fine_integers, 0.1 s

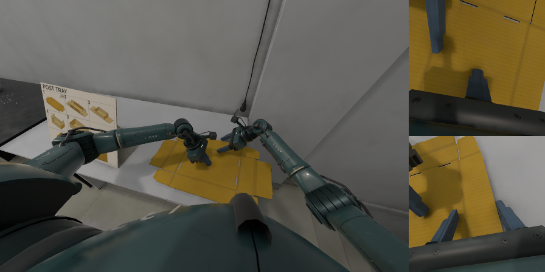R 549 44 21, 2 71 -70, 100 -6 -4, 72. L 433 85 18, 0 -47 -88, -100 -1 1, 0. Base. Camera 105 20 535, 67 17 -72, 25 -97 0
54912,4430,2124,-18199,-16851,-7195,7219,43324,8504,1775,19608,-19352,4788,0,0,0,0

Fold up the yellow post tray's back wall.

54162,4434,3630,-18130,-16595,-6349,7000,43461,8716,-106,19787,-19415,4661,0,-30,-25,-2
